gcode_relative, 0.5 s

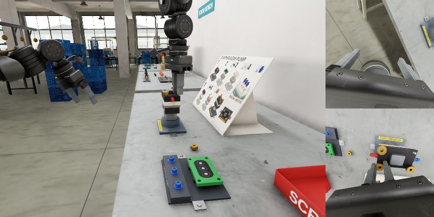R 580 -176 156, 0 0 -100, 51 86 0, 20. L 426 158 111, 40 -11 -91, -3 -99 11, 110. Base. Camera -7 -512 298, 79 54 -29, 56 -83 -2

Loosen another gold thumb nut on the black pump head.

T1 G91 G1 X-0.4 Y0.8 Z-0.8 A0.1 B-0.4 C64.2 S0.0
